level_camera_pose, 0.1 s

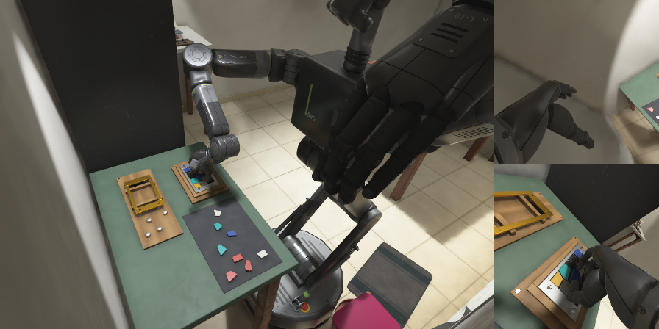R -123 731 776, -2 100 3, -70 -4 71, 15, tips 17 26 107, 18 67 109, 7 45 64, -10 42 58, -22 41 52. L 133 178 230, 0 100 0, 85 0 52, 96, tips 15 12 123, 21 -106 124, 4 -106 125, -13 -107 122, -28 -104 102. Base. Camera 756, 4 65 76, 100 -6 0
R469683444498600503430496571015t500500500i500500500m500500500r500500500l500500500 L533545307500600500585500552096t500500500i500500500m500500500r500500500l500500500 B500500500

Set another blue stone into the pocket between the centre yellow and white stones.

R469684444498600503430496571000t501504499i501495498r500499501
